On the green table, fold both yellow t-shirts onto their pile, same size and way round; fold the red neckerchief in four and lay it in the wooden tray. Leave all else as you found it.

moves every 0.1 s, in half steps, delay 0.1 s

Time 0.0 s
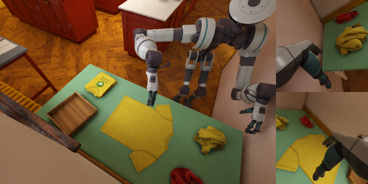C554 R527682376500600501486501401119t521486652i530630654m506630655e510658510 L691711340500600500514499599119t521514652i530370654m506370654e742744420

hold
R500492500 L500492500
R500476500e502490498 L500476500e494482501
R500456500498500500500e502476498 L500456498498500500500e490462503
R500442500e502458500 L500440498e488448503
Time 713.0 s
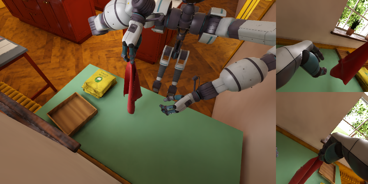C554 R493610380491598484451482414000t520550653i531562655m505559654e435619476 L545672353434564538550499587034t522469653i530415655m506415655e686578383

hold
hold
hold
hold
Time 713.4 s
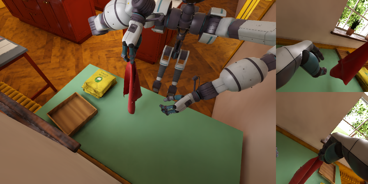C554 R493610380491598484451482414000t520550653i531562655m505559654e435619476 L545672353434564538550499587034t522469653i530415655m506415655e686578383

hold
hold
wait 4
R500500498 L502500498
R503500494 L504500496 B499499499
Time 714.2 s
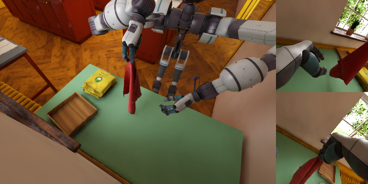C554 R493610380491598484451482414000t520550653i531562655m505559654e435618476 L545672353434564538550499587034t522469653i530415655m506415655e686578383

R507500489500498500500 L507500491 B497498498
R509500485 L511500487500498500500 B495497497
R510498481500498500500 L515498483 B494496496
R514498477500498500500 L516498480498496500500 B493495495
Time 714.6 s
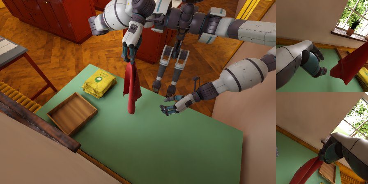C554 R493610379491598485452482414000t520550653i531562655m505559654e436618477 L545672353434564538550499587034t522469653i530415655m506415655e688580384

R517500470 L520500474 B491494493
R519502464500496500500 L522500472500496500500 B490494492
R521500460 L527500467 B488493492
R527498460500496500500 L529498465500496500500 B488492491
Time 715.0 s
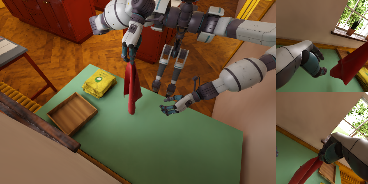C554 R493610379491598485452483414000t520550653i531562655m505559654e437618478 L545672353434564538549500587034t522469653i530415655m506415655e689583388

R528498455498496500500 L533500461500496500500 B487491490
R528498453498496500500 L531500461500496500500 B486491490
R526502450500496500500e521492462 L533502459500496500500 B485491490
R528502449500496500500 L534500457500496500500 B485490489
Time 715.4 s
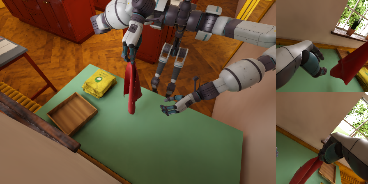C554 R493610379492598485452483414000t520550653i531562655m505559654e439617480 L545673353434565538550499587034t522469653i530415655m506415655e691590393

R532498451498496500500 L536498457500494500500 B485490489
R530498451498496500500 L534498457 B485490489
R528500451498494500500 L531500459500496500500 B485491490
R528500451500494500500 L533502459500494502500 B486491489
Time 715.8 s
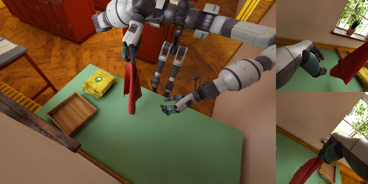C554 R493610379491598485452482414000t520550653i531562655m505559654e442616484 L545672353434565538550499587034t522469653i530415655m506415655e692597398

R528500451 L531500461 B487491490
R526498456500496500500 L531500463498496500500 B487492490
R522502458498496500500 L527502466500496500500e517512507 B488492491
R519500464 L523498468500496500500 B489493492
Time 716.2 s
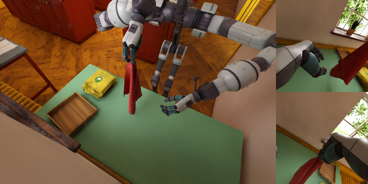C554 R493610379492599485452483414000t520550653i531562655m505559654e445616487 L545672353434564538549500587034t522469653i530415655m506415655e692602403

R519500468498498500500 L522500472500496500500 B490493493
R515502471500498500500 L518502476 B491495494
R516500475 L516500479 B493496495
R510498481500498500500 L513500483500498500500 B495497496
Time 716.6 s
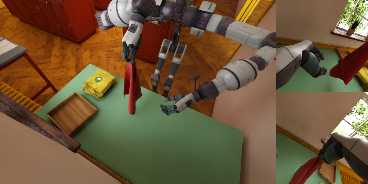C554 R494609380492598485452483414000t520550653i531562655m505559654e447615489 L545672353434564538549500587034t522469653i530415655m506415655e692605406

R507500487e504494496 L509502489 B497497497
R503502492 L503500494
hold
hold
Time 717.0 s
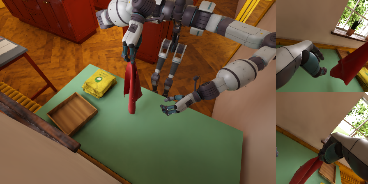C554 R493610379492598485452483414000t520550653i531562655m505559654e447614490 L545672353434564538549500587034t522469653i530415655m506415655e691605407

hold
hold
hold
hold
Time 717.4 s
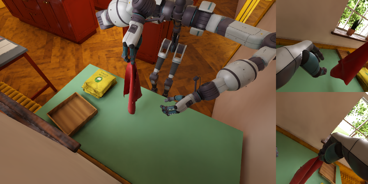C554 R494610379492598485452483414000t520550653i531562655m505559654e447614490 L545672353433564538549500587034t522469653i530415655m506415655e691605407

hold
hold
R500500500
hold
R500500500
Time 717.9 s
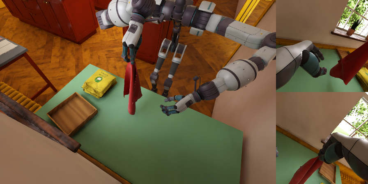C554 R493610379492598485452483414000t520550653i531562655m505559654e447614490 L545672353434564538549500587034t522469653i530415655m506415655e691605407

hold
hold
hold
hold
R500498502500494500500 L500502502502500502500
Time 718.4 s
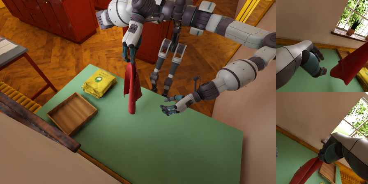C554 R493610379492598485452483414000t520550653i531562655m505559654e447614490 L545672353434564538549500587034t522469653i530415655m506415655e691605407

R502496504500488500500 L500506504503500506500
R501494506500482500500 L503510506505500510500
R503492506500478500500 L503512508507500513500
R503492506500474500500 L503512510509500515500
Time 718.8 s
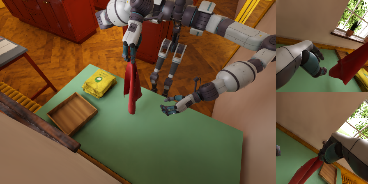C554 R494609380493598484461482409000t520550653i531562655m505559654e445616492 L545674354430559540549500587034t522469653i530415655m506415655e694612407

R503492506500472500500 L503514510509500515500
R501492506500472500500 L499512510507500515500
R501492506500474500500 L499512510507500515500
R501494506500474500500 L499514510507500515500
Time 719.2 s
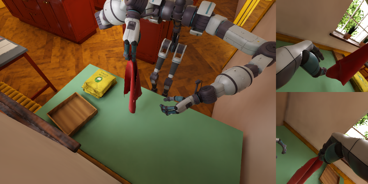C554 R494607381496598483479482404000t520550653i531561655m505559654e443617495 L545676356425550543549500587034t522469653i530415655m506415655e697623409

R503492506500474498500 L501514510507500515500e513566511
R503494506500474498500 L499514510509500515500e509568511
R503494506500474500500 L499512512509500515500e509566513
R501492506500472500500 L499510512509500515500e509564515
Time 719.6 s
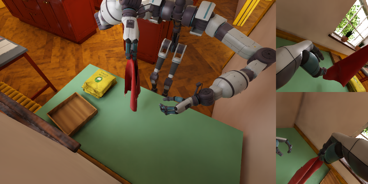C554 R495606382499598482497482402000t520550653i531561654m505559654e442619497 L544678358420540546550500587034t522469653i530415655m506415655e699635411

R501496508500472500500 L499514512507500515500e507564515
R503494508500474498500 L497514510507500515500e503564516
R503494506500474500500 L495512510507500515500e501562516
R503494506502474500500 L495512512509500515500e502564518
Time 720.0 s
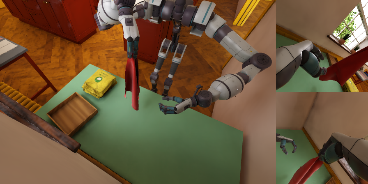C554 R496604384502598482515482403000t520550653i531561654m505560654e441621498 L544680361417530547549500587034t522469653i530415655m506415655e700647414

R501496506502472500500 L495514514509500515500e500564518
R503494506500472500500 L493514515509500515500e498562518
R501496506500474500500 L495512514507500515500e496562520
R503496506500474500500 L493512515507500515500e494564521
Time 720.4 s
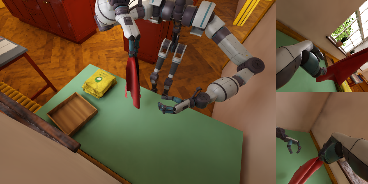C554 R496604385505598483533483407000t519550653i531560654m505560654e441622498 L543682363415519549549500587034t522469653i530415655m506415655e700659417

R503494506500474498500 L493512515509500515500e492564523
R503496506502474498500 L491512515509500515500e490564523
R503496506502474500500 L491512515509500515500e488564525
R503496506500472500500 L489512515507500513500e486564525
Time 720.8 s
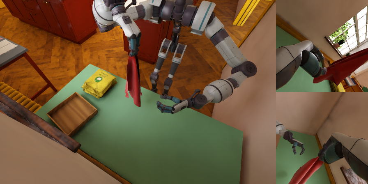C554 R497603386509598485549483415000t519550653i531560654m505560654e442623496 L541684366413507549549500587034t522469653i530415655m506415655e698671422

R503496506500472500500 L489512515507500513500e484564527
R501498506500474500500 L489512517507500515500e482564528
R503496506500474500500 L489512517509500515500e481564530
R503496506500474500500 L489512517509500515500e479564532
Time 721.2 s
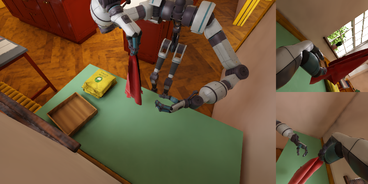C554 R497602387511598486564482426000t519550653i531560654m505560655e444624494 L539686370413496549549500587034t522469653i530415655m506415655e695683427

R503496506502474500500 L489510515509500513500e477562532
R501498506502478502500 L491510515507500511500
R500500504502484500500 L493508511505500510500
R502498502500492500500
